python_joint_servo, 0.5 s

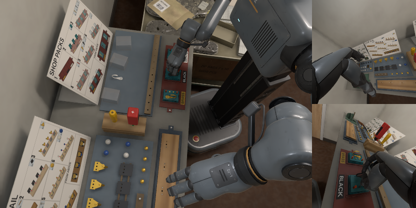R joints -37 42 -35 127 9 -28 6, 288 -137 57, 6 15 -99, 82 56 14, 0, tips 17 38 107, 24 52 109, 6 44 68, -13 41 61. L joints 21 87 14 124 84 -90 39, 500 348 557, 0 0 -100, -100 0 0, 96, tips 17 13 122, 29 -106 123, 6 -107 125, -18 -107 121. Torso joints 813. Base. Camera 628 347 1097, -17 -32 -93, -94 34 6
right.servo_j([-0.645, 0.727, -0.617, 2.219, 0.165, -0.480, 0.107])
right.gripper.move(0.000)
right.move_thumb(0.017, 0.038, 0.107)
right.move_index(0.024, 0.052, 0.109)
right.move_middle(0.006, 0.044, 0.068)
right.move_ring(-0.013, 0.041, 0.061)
left.servo_j([0.369, 1.520, 0.236, 2.164, 1.459, -1.580, 0.677])
left.gripper.move(0.096)
left.move_thumb(0.017, 0.013, 0.122)
left.move_index(0.029, -0.106, 0.123)
left.move_middle(0.006, -0.107, 0.125)
left.move_ring(-0.018, -0.107, 0.121)
torso.move(0.813)
base.move(0.000, 0.000, 0.000)

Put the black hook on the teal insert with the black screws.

right.servo_j([-0.634, 0.742, -0.624, 2.208, 0.162, -0.473, 0.091])
right.move_thumb(0.017, 0.039, 0.107)
right.move_index(0.024, 0.050, 0.107)
right.move_ring(-0.013, 0.042, 0.060)
left.servo_j([0.372, 1.521, 0.233, 2.164, 1.459, -1.579, 0.678])
